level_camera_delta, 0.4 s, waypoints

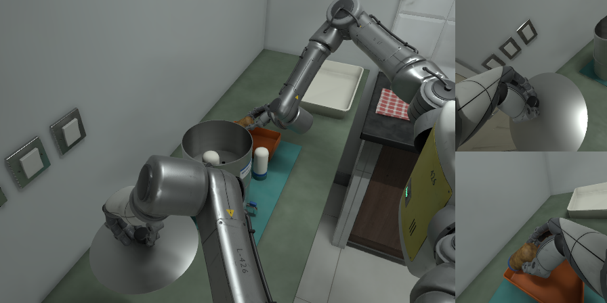R 84 794 1087, -77 62 16, 20 0 98, 40, tips 14 23 134, 26 79 136, 7 78 135, -11 47 60. L -155 556 412, 0 100 0, 83 0 -56, 22, tips 15 -30 134, 25 -68 135, 7 -68 136, -11 -63 131. Base. Camera 1775, 0 65 76, 100 -1 0

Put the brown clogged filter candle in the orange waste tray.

R511542497500500500485t503534489i497480495m499483494r500500500 L500499500500500500486t498482495i498511496m500507497r500499500 B500500500
